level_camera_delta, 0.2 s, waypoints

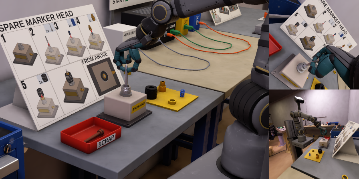R -3 404 1195, 0 100 0, -84 0 54, 0, tips 14 30 90, 15 47 92, 5 37 54. Base. Camera 536, 2 36 93, 100 -5 0

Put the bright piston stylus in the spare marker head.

R501506499500500500500t500503499i500496498m500500500 B500500500
